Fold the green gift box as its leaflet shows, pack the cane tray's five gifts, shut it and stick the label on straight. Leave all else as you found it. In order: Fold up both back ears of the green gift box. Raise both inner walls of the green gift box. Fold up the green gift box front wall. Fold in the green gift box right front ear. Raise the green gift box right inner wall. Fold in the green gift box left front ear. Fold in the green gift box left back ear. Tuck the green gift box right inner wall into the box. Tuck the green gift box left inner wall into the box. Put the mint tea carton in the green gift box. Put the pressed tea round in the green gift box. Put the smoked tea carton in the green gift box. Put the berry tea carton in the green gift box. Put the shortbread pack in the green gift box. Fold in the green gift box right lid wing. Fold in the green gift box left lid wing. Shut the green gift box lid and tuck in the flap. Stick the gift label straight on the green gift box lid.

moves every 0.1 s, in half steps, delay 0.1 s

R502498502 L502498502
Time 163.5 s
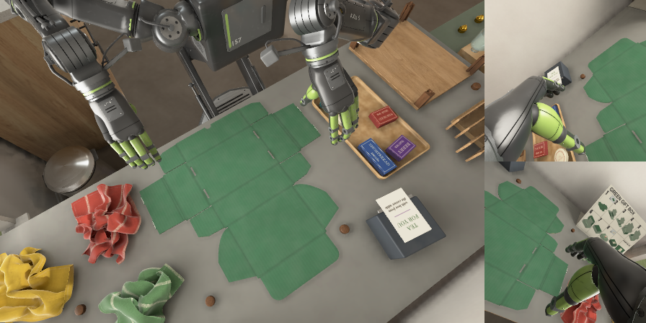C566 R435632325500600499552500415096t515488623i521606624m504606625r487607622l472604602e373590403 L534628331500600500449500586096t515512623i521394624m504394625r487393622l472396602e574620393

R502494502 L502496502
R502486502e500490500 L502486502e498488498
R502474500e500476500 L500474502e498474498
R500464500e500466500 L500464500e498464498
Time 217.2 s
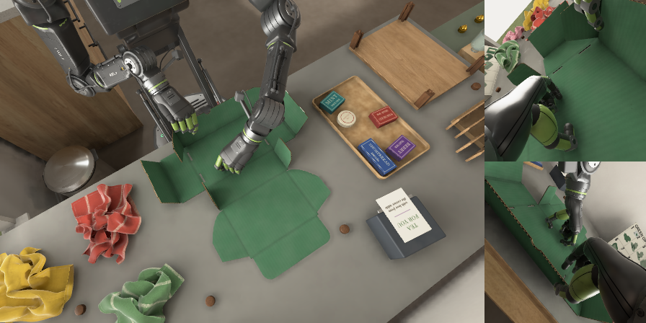C566 R450668352504596473574479436005t515530623i517557623m506544573r490540565l479539559e364661398 L482684330500600499584501554029t515484607i516422607m506457574r490460566l479461560e519630414

Rt502521491i503484492m500500497r500500497
R501498498t501515495i502489496m500500497r500500497l501501497
Rt500506498i501496499m500500497r500500497
Rt499498501i499503502m500500497r500500497l500500498 Li500499501
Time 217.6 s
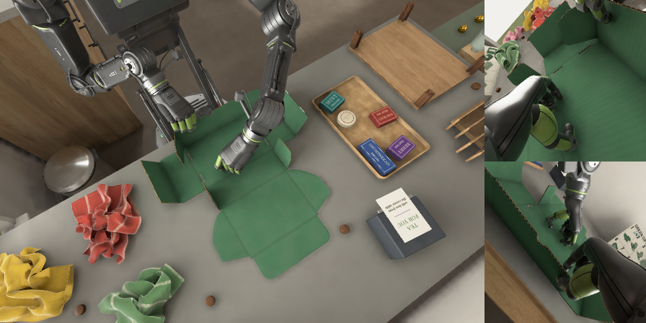C566 R449668352504596473574479436000t517537621i518551621m506544570r490540562l479539556e364661398 L482684330500600499584501554030t515484607i516422608m506457574r490460566l479461560e519630414

Rt499495501i499505502m500500497r500501497l500500498
Rt499497501
Rt500501500i500499500m500500501r500500501l500501500
Rt501502499i501498498l500500501
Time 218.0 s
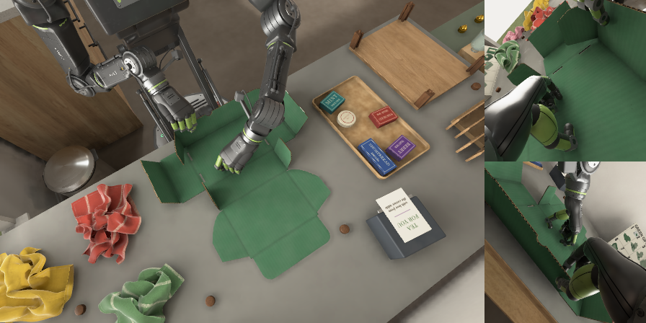C566 R450668352504596473574479436001t516533623i517555623m506544566r490541558l479540553e364661398 L482684330500600499584501554030t515484607i516422608m506457574r490460566l479461560e519630414

Rt501500499i501500499
R500500500t500497500i500504500l501500501
Rt499486501i498516503m500500502r500500502l501499502 Lt503503501
Rt499486502i498517503m500499504r500501503l501499503
Ri498515502r500500504 Li500500501
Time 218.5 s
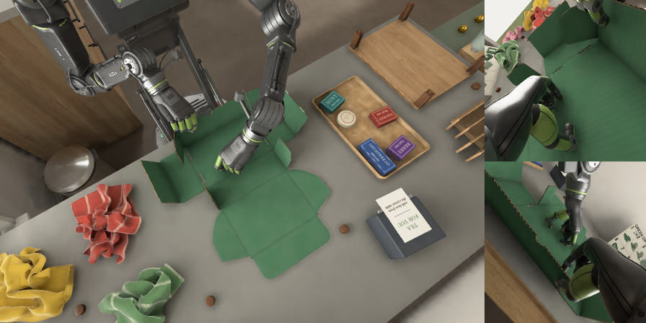C566 R449668352504596473574479436006t516530623i517559623m506544568r490540561l479540555e364661398 L482684330500600499584501554030t516484607i516422607m506457574r490460566l479461560e519630414

Ri499508501m500499503r500501503l500500502
Rm500501503r500500502l500500502
Ri500502500r500500502
Lt502503500
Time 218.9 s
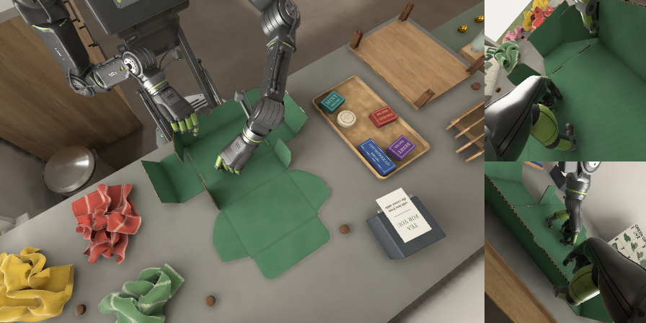C566 R449668352504596473574479436024t515519624i515574626m507543573r490541565l479539558e364661398 L482684330500600499584501554030t516484607i516422607m506457574r490460566l479461560e519630414

R499498497t500495500i500505500l500500501
R492484490504488505500t500492500i500508500
R484470485508474510500 Lt502503501
R478464482510468511500
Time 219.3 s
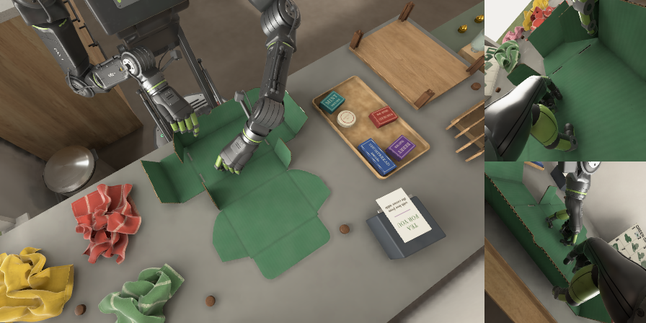C566 R449666351504597474576481438031t515515624i515578625m506544574r490540566l479539559e364661395 L482684330500600499584501554030t516484607i516422607m506457574r490460566l479461560e519630414

R477464481509468508500t500496500i500504500
R469470474507468507500t500494500i500506500
R460476465506466506500
R449484454505466503500
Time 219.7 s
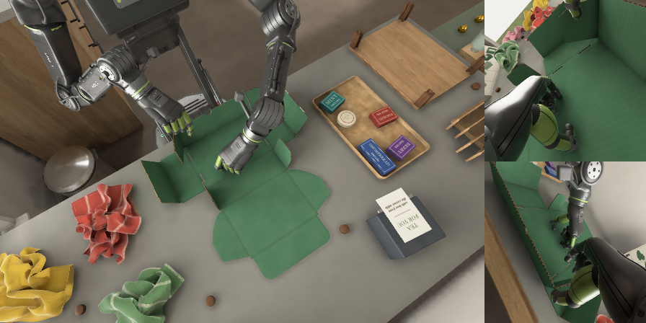C566 R443659347502598481590489457041t515509624i515585625m506544574r490540566l479539560e360658381 L482684330500600499584500554030t516484607i516422607m506457574r490460566l479461560e519630414

R442490447504466500500
R439496447504466498500
R444502453504470498500t500505500i500495500e428454483
R464522478501488491500t500510500i500491500m500500499r500500499l500500499
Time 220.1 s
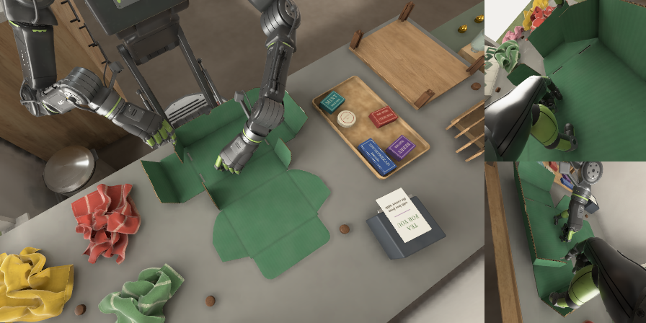C566 R431657337506598483598491482045t515506624i515588625m506544574r490540566l479539560e343647370 L482684330500600499584500554030t516484607i516422607m506457574r490460566l479461560e519630414

R486544503500508486500t500505500i500496500m500499500r499500500l501500500
R500558519498520485500t501512499i501489499m500500499r500500499l500500499 Lt501502501
R510556525497524486500t500493500i500507500m500500501r500500501l500500501
R525532528497528493500t500491500i500509500
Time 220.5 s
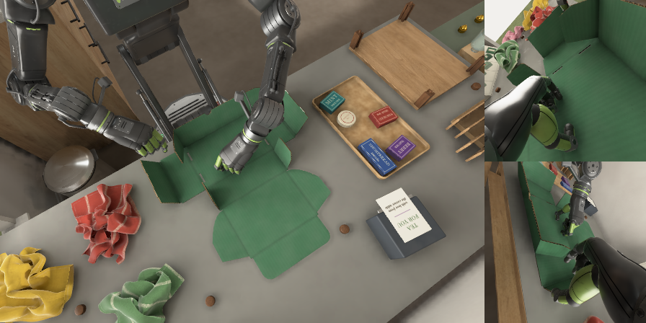C566 R426665335514598483597483481033t515514624i515580625m507543574r490540566l479539559e335647382 L482684330500600499584500554030t516484607i516422607m506457574r490460566l479461560e519630414

R541506526498534499500t499492500i499507500e569548567
R547494530500536500500t500490500i500509500e588550570
R546494536500536500500t500497500i500503500e587538576 Lt501501501i500499502
R541496536498538499500i500503500e568522572
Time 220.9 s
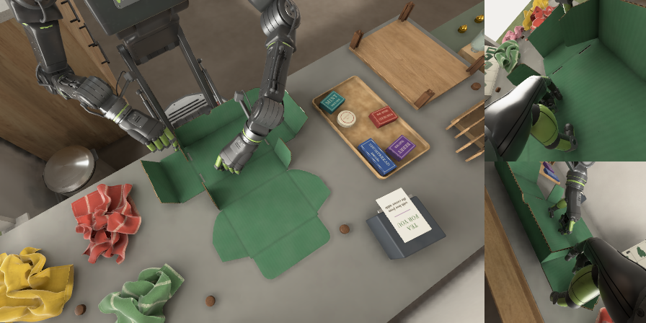C566 R434669342513597479587479456048t515504624i515590626m506544574r490540566l478539560e352658402 L482684330500600499584500554030t515484607i516422607m506457574r490460566l479461560e519630414

R536498532497536498500t500506500i500497500e553510562
R535498531495526497500i500496500e538506541
R534498529497516498500t500505500i500496500e528506523
R523498517498508499500t500504500i500496500e516504508
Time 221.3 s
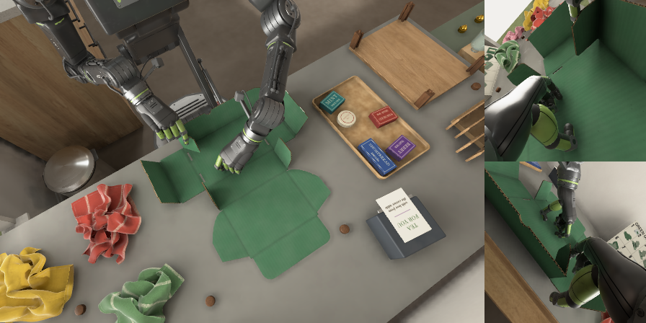C566 R441668348510596475575476439043t515507624i515588626m506544575r490540566l478539560e360659411 L482684330500600499584501554029t515484607i516422608m506457574r490460566l479461560e519630414

Re507500500
R503500499t500514499i501486499m500500498r500500498l501500498
Rt502526496i503474496m500500497r500500497l501500497 Lt500502501
Rt502528494i503471494m500500497r500500497 Li500500501
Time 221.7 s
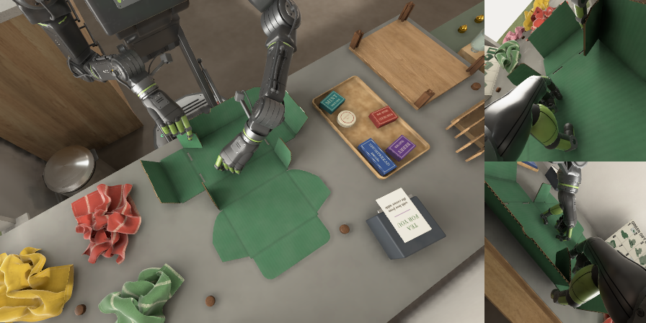C566 R444668350509596474573475436035t515513624i515582625m506544574r490540566l478539560e362660412 L482684330500600499584501554029t515484607i516422608m506457574r490460566l479461560e519630414

Rt499489501i499511501m500500502r500500501l500500501
Rt499478502i498523502m500500502
Rt499474502i498528502
Rt500491500i499516499
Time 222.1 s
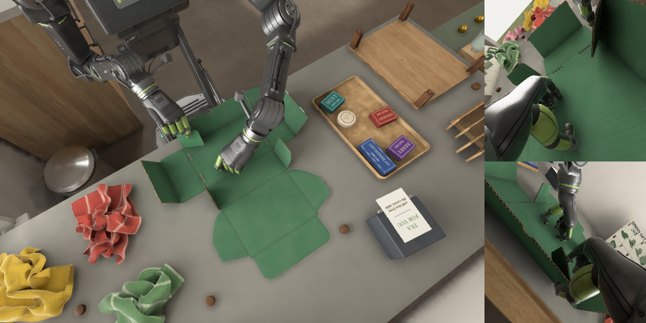C566 R444668350509596474573475436028t515518624i515578625m507544574r490540565l479539559e362659412 L482684330500600499584501555029t515484607i516422607m506457574r490460566l479461560e519630414

Rt500501500
Ri500502500 Li500501501
Ri501498500
Ri501495501
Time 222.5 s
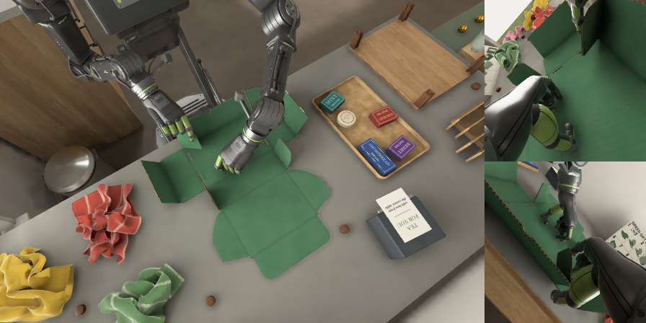C566 R444668350509596474573475436043t515510624i514593624m507544574r490540566l479539559e362660412 L482684330500600499584501555029t515484607i516422607m506457574r490460566l479461560e519630414

Ri501494501
Ri501494501
Ri500494500 Lt500503501
Ri500494500
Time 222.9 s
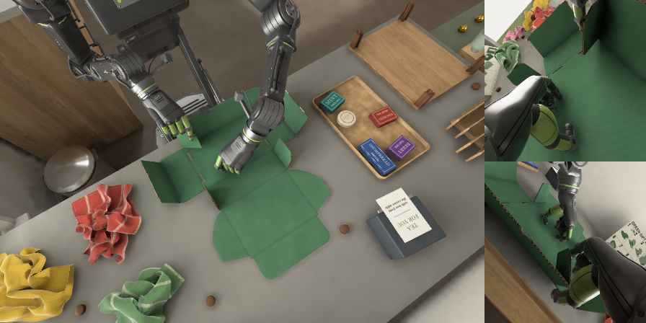C566 R444668350509596474573475436039t515511624i515587625m507544574r490540566l479539559e362660412 L482684330500600499584501555029t515484607i516422607m506457574r490460566l479461560e519630414

Ri500495500
hold
Lt500502501
hold
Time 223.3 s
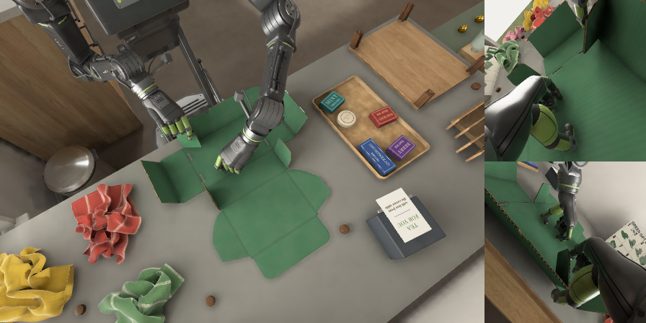C566 R444668350509596474573475436036t515511624i515582625m507544574r490540566l479539559e362660412 L482684330500600499584501554029t515484607i516422607m506457574r490460566l479461560e519630414

Rt500504500i500494500
R511500502500502500500i500495500e504500498
R517498506498504499500t500508500i500491500e509502496
R519498507t500511500i500487500e506502494
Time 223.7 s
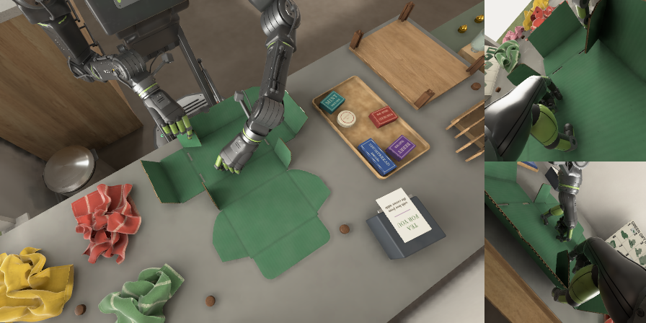C566 R445668351509596473572475435029t515516624i515576626m507544574r490540566l479539559e363660411 L482684330500600499584501554030t515484607i516422607m506457574r490460566l479461560e519630414

R515500507t500510500e500502488
R511500505t500503500i500498500e498502485
R508500503t501502499i501497499e495502478
R486492489502490504500t500499500i500500499e471498441
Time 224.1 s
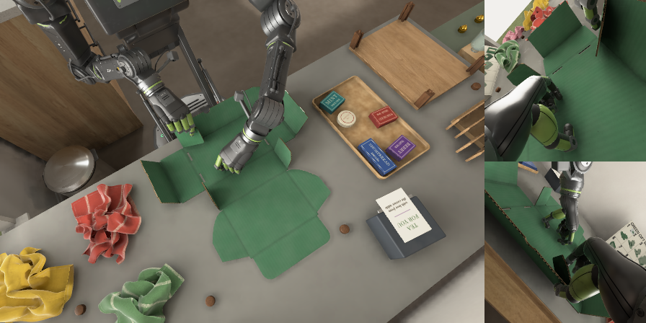C566 R448668352509596473572474435019t515522624i515569626m507544574r490540566l479539559e363660409 L482684330500600499584501554029t515484607i516422607m506457574r490460566l479461560e519630414

R459482472506476509500t500498500i500502500e447490412 Lt500502501
R455474462508468510500t499495500i499505500e447484400
R467470463506464509500t500494500i500507500
R477468464505462510500t500485500i500517500
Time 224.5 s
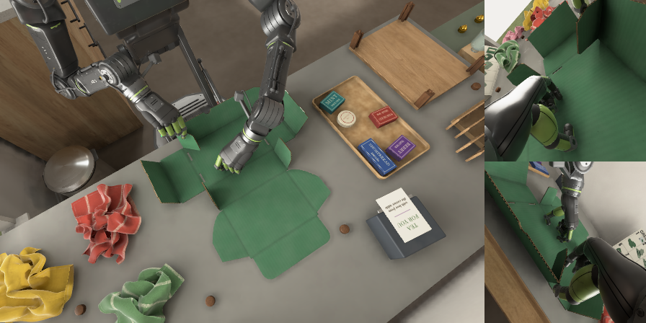C566 R440664347508597478583481448024t515519624i515572625m507544574r490540566l479539559e354658394 L482684330500600499584501554029t515484607i516422607m506457574r490460566l479461560e519630414

R479468466505462510500t500497500i500506500
R482470460507462507500t500502500i500501500
R487472456510462504500
R494472449511464498500
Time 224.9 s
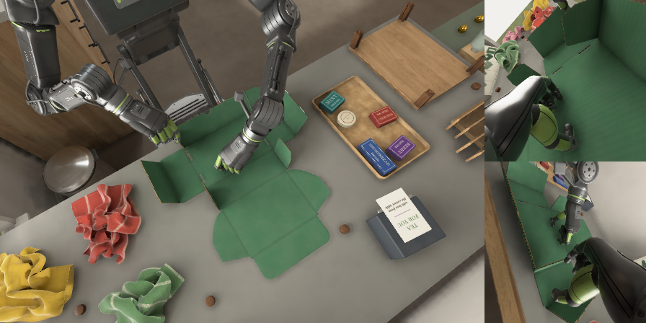C566 R436658339508598483596488474033t515514624i515579625m507544574r490540566l479539559e347651373 L482684330500600499584501554029t515484607i516422607m506457574r490460566l479461560e519630414

R500474443511466493500i500499500
R504482460509478494500 Li500500502
R503492483
hold
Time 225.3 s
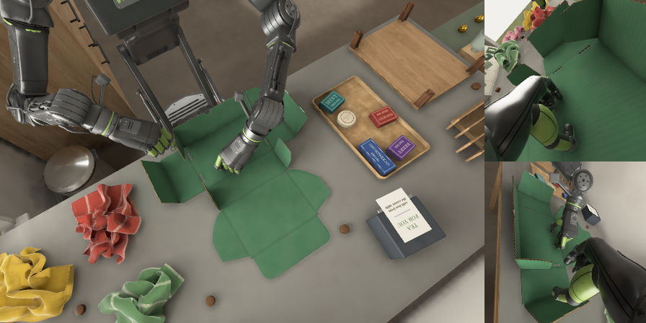C566 R436653330513599492599486493030t515516624i515578625m507544574r490540566l479539559e345643361 L482684330500600499584500554029t515484607i516423607m506457574r490460566l479461560e519630414

hold
hold
Li500499501
R503500502
R505500503 Lt500501501
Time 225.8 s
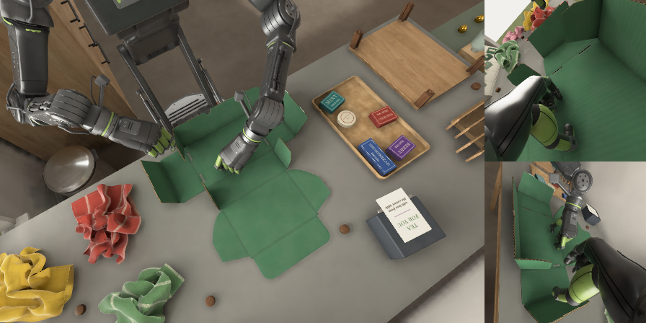C566 R436653330513599492599486492030t515516624i515578625m507544574r490540566l479539559e345643361 L482684330500600499584501554029t515484607i516423608m506457574r490460566l479461560e519630414

hold
hold
hold
R492500486504486498500
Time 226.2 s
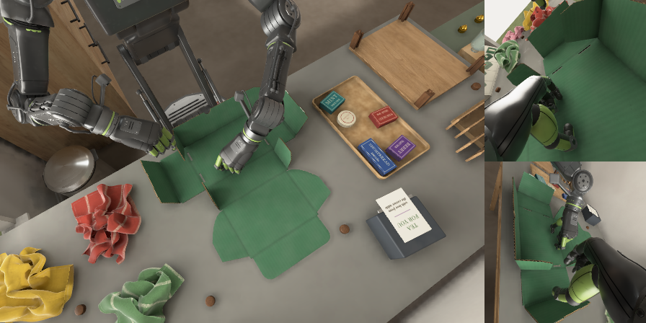C566 R436654330513599492599486492030t515516624i515578625m507544574r490540566l479539559e345643361 L482684330500600499584501554029t515484607i516422607m506457574r490460566l479461560e519630414

R484502469509474494500
R480502461510470492500
R480502461508470491500
R480504461507468493500
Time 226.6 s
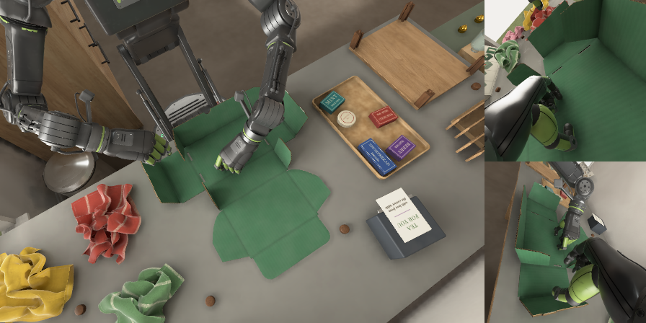C566 R433654325518598500598482510030t515516624i515578625m507544574r490540566l479539559e343640358 L482684330500600499584501554029t515484607i516422607m506457574r490460566l479461560e519630414

R481506459504468493500
R481510459503468492500 Lt500502501
R484514462502468494500 Li500499502
R489530469502472497500
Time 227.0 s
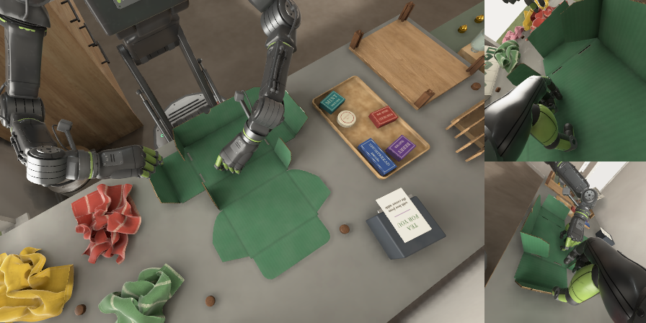C566 R428657315523597508591476535030t515516624i515578625m507544574r490540566l479539559e347637351 L482684330500600499584501554029t515484607i516422607m506457574r490460566l479461560e519630414

R496546476502478497500
R501556487501484498500
R507554497500490500500
R506534502
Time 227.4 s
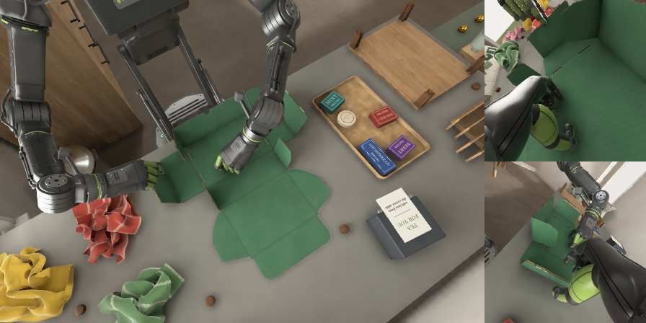C566 R427666312523596513585474545030t515516624i515578625m507544574r490540566l479539559e351638349 L482684330500600499584501554029t515484607i516422607m506457574r490460566l479461560e519630414

hold
hold
Rt500505500i500495500
hold
Rt500505500i500495500
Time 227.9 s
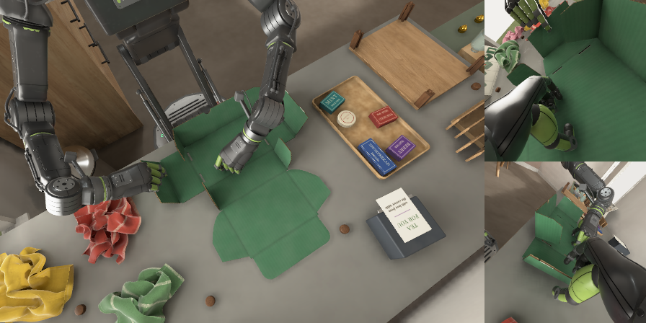C566 R428669312523596513585474546029t515517625i515577625m507544574r490540566l479539559e352639349 L482684330500600499584501554029t515484607i516422607m506457574r490460566l479461560e519630414

Rt500504500i500494500
Rt500504500i500494500
Rt500504500i500494500
Rt500505500i500494500
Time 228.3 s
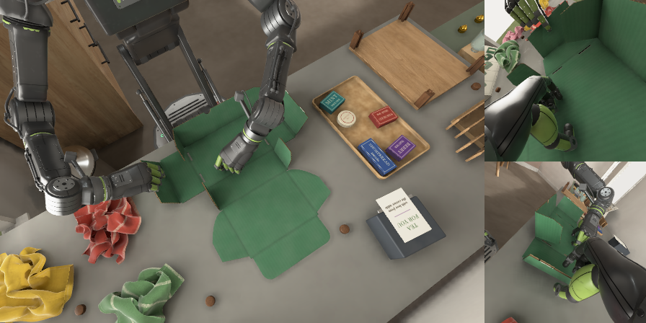C566 R428669312523597512585474546019t515523625i515570626m507544574r490540566l479539559e352639349 L482684330500600499584501554029t515484607i516422607m506457574r490460566l479461560e519630414

Rt500505500i501494500 Li499499502
Rt500505500i501494500
Rt500505500i501494500
Rt499505500i500494500
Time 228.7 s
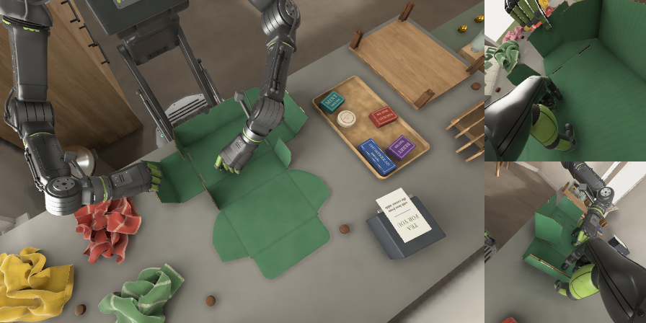C566 R428669312523597512585474546009t515529625i516562626m507544574r490540566l479539559e352639349 L482684330500600499584501554029t515484607i516422607m506457574r490460566l479461560e519630414

Rt499505500i500494500
Rt500505500i501494500
Rt500505500i501494500
Rt500506500i500495500 Li499498502
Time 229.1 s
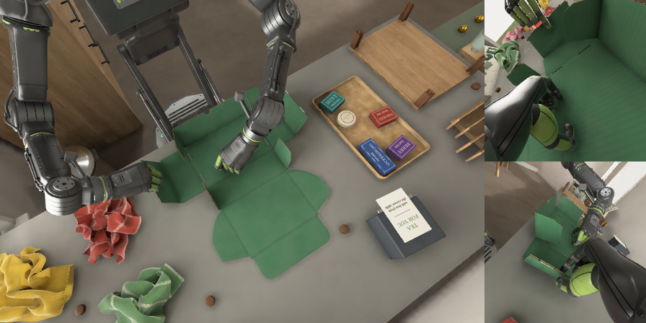C566 R428669312523597512585474546001t515534625i516556626m507544574r490540566l479539559e352639349 L482684330500600499584501554029t515484607i516422608m506457574r490460566l479461560e519630414

Rt500506499i500496499
Ri501494498
Rt501512495i502487495m500500498r500500498l500500498
Rt503520491i504481491m500500497r500500497l501500497
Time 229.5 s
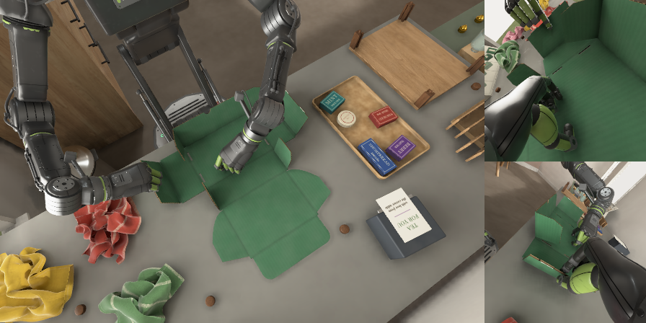C566 R428669312523597512585474546000t515537625i517552626m507544574r490540566l479539559e352639349 L482684330500600499584501554029t515484607i516422608m506457574r490460566l479461560e519630414

Rt503524490i504481491m500500497
R505494503498498503500m500500497r500500497l501501497
R525466513491498514500t503522491m500500497r500500497
R542438524487500525500m500500497l500500498
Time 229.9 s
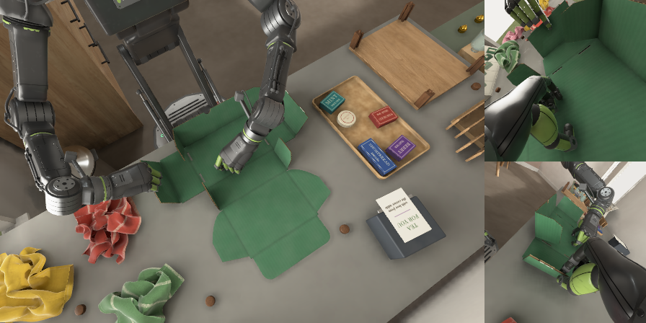C566 R428669313522597512585475546000t515538624i517550625m507544570r490540563l479539556e353638349 L482684330500600499584501554029t515484607i516422608m506457574r490460566l479461560e519630414

R545440526486500526500m500500497r500500497l500500498
R538458522488500523500
R535466520488500519500t502520492m500500497r500501497l500501498
R537468521488500519500
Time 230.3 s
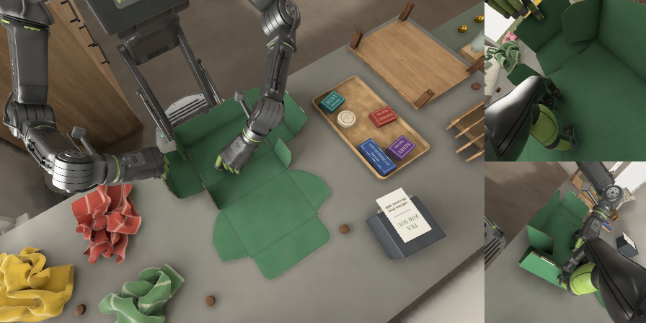C566 R436658317505600503588495548000t515539624i517551625m507544567r490540559l479540553e358635343 L482684330500600499584501554029t515484607i516422608m506457574r490460566l479461560e519630414

R555468532488500523500
R575470545485500528500m500501498r499501499l500501499
R590482552482498532500
R588494551482498532500e604472478
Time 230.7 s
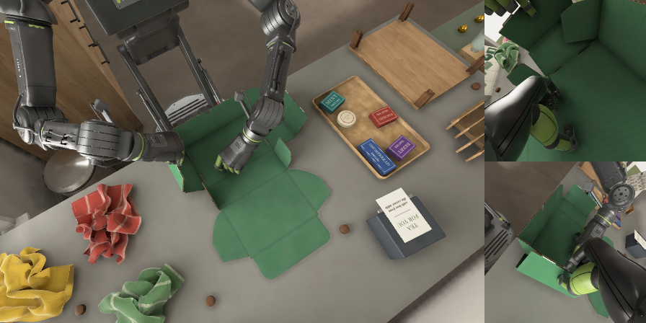C566 R446652323487599493587515547000t515539624i517551625m507544564r490541557l478541552e371632337 L482684330500600499584501554029t515484607i516422608m506457574r490460566l479461560e519630414

R557500534488500519500r500501499l500501499e565476484
R521502511e520490494
Li500498501
hold
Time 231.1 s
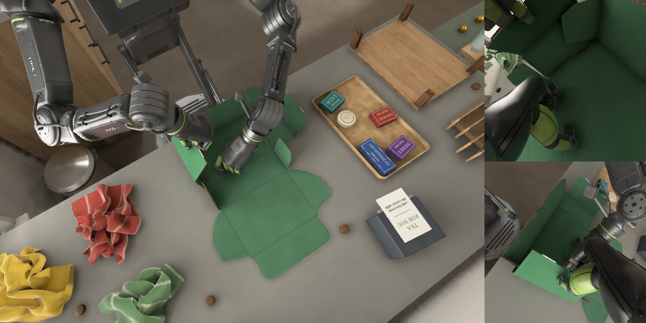C566 R458651330472595484583532545000t515538624i517551625m507545563r490542556l478542551e385627334 L482684330499600499584501554029t515484607i516422608m506457574r490460566l479461560e519630414

hold
R501506498503500499500t502516494i503485493
Rt501505498i501495498
Rt500499500i500501500
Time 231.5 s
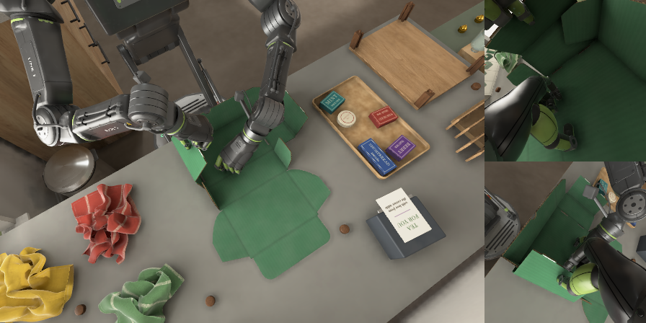C566 R457651330472595484583532545000t515538624i517551625m507545563r490542556l478542551e385627334 L482684330500600499584501554029t515483607i516422607m506457574r490460566l479461560e519630414

Rt500496500i500503500
Rt500495500i500504500
R500502500t499484500i498519499m500498503r500500503l500498503
Rt500480500i498519500m500498505r500499504l501497505
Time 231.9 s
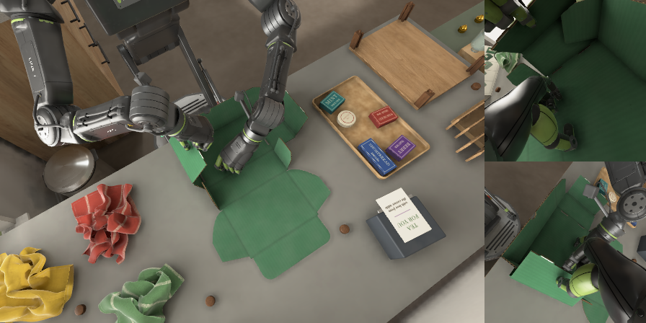C566 R458651330473595484583532545001t515534624i517554625m507545563r490542556l478542551e385627334 L482684330500600499584501554029t515483607i516422607m506457574r490460566l479461560e519630414

Rt500481499m500499507r500498507l501498506 Li499498502
Rt501488499m500500506r500500504
Rt500496499i500501500m500501506r500500503l500500504 Lt500503501
R498492499502500497500t500505500r500500502l500500502
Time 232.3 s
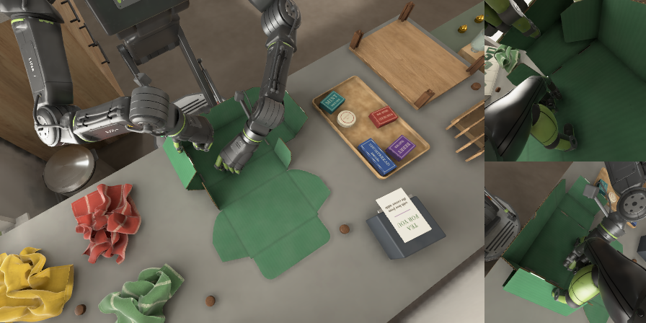C566 R458651330473595485583531546030t515512624i515573625m507543570r490541562l479539557e385627334 L482684330500600499584501554029t515484607i516422607m506457574r490460566l479461560e519630414

R492458495509500486500t500507501r500500502l500500502
R486428491512500477500t500507501r500500502
R490444494509500482500t500505501
R497480498504500493500t500504500r500499501
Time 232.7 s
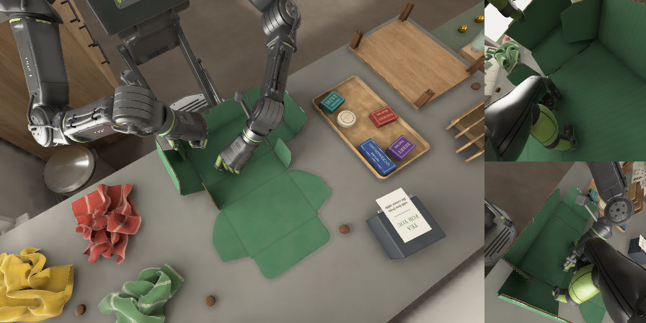C566 R456643329482598490586521547026t515517624i515573625m507544574r490541565l478539559e382626333 L482684330500600499584501554029t515484607i516422607m506457574r490460566l479461560e519630414

R500498500r500499501
Li499498502
hold
hold
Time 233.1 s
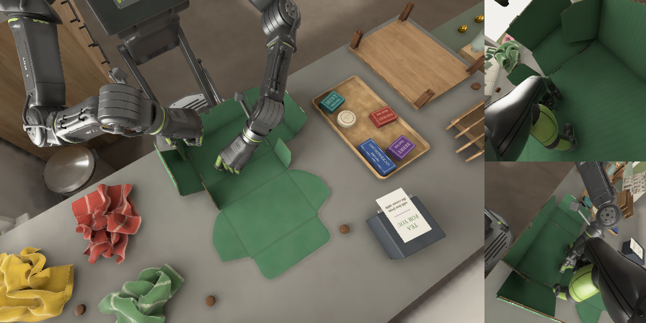C566 R456641329485598491586517547022t515521624i515573625m507544574r490540566l478539559e381626333 L482684330500600499584501554029t515484607i516422608m506457574r490460566l479461560e519630414

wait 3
R530502519505500492500t500495500i500505500 L516484520499492502500
R559506537510500480500 L527444532494484501500
R567518544511500479500 L529408533489482502500t501500500i500501500
R555534540509500482500 L526400538490482501500t501498499i500502498
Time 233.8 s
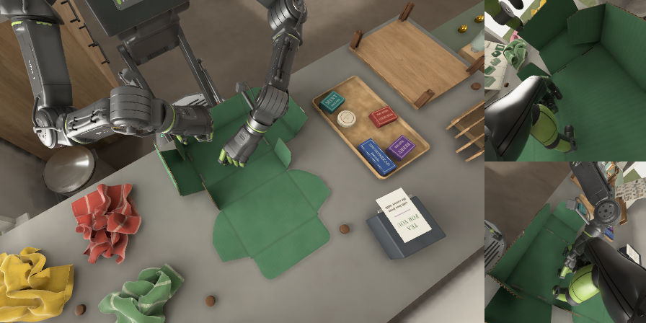C566 R464642333494600496587507548028t515517624i515577625m507544574r490540566l478539559e384628334 L486677334500600496580502560033t515486608i515420609m506457574r490460566l479461560e524630420

R535560527505500489500 L523412553490480501500
R513580513 L518430568491480504500i500501499e549480580
R505588508 L514452587491480504500
R503584502 L504468599492482502500
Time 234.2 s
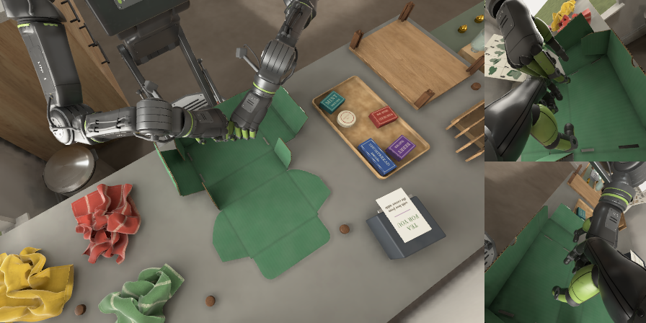C566 R471656338500600500588500548029t515516624i515578625m506543573r490540566l478539559e385636340 L491660346499599489569508571029t516484607i516424608m506457574r490460566l479461560e535626434

R502554501m500501502 L499476606490484501500i500498500
R499516502 L506482603490482501500
L508484604492482502500
L508484604492482502500
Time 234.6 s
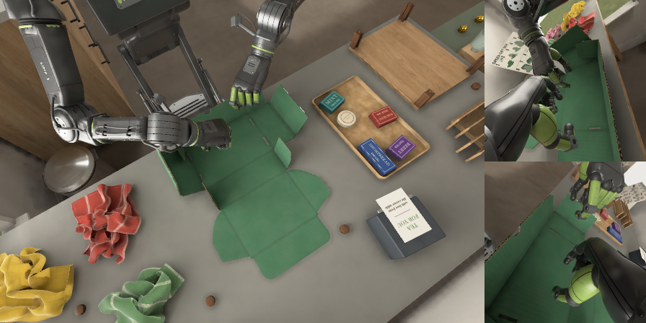C566 R472666339500600500588500548030t515516624i515578625m506544575r490540566l478540559e383639344 L493655368500598481559515580029t516484607i516422608m506457574r490460566l479461560e541622459

Rm500499500 L506482603492482502500
L503482596493484500500
L500488559
L497496519500498500500
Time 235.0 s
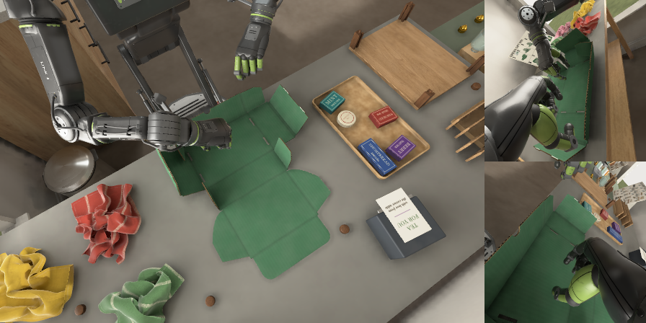C566 R472666339500600500588500548029t515516624i515578625m506543575r490540566l478540559e384639344 L495652389502597476548521585029t516484607i516422608m506457574r490460566l479461560e543606485

L498500499
R498500499
L497498501500500500500
L497498501
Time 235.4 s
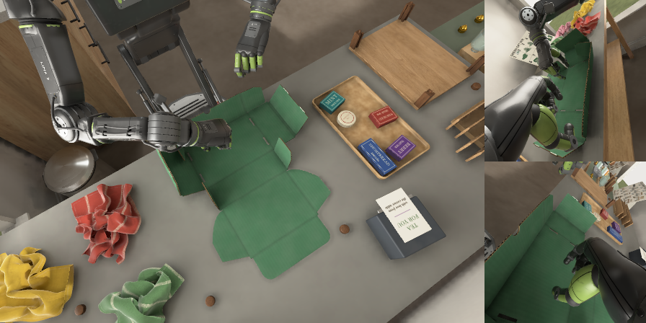C566 R472666338500600500588500548029t515516624i515578625m506543575r490540566l478540559e384639344 L495652389502597476548521585029t516484607i516422608m506457574r490460566l479461560e543603487

R496496502
R494496501
hold
hold
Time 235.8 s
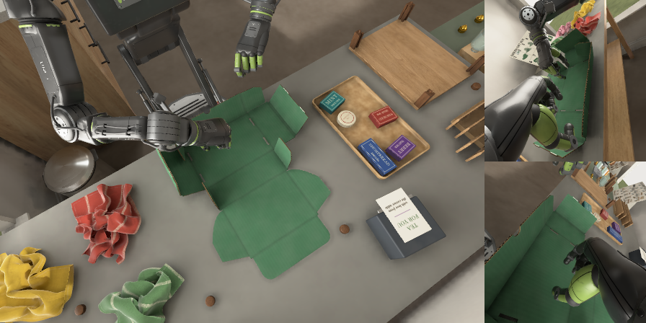C566 R472665339500600500588500548029t515516624i515578625m506543575r490540566l478540559e383639344 L495652389502597476548521585029t516484607i516422608m506457574r490460566l479461560e543603487

hold
Lt500500501i499499502
Lt502504508i499493510
Lt503513515i499483516
Lt499522515i500479513
Lt498522508i501484506
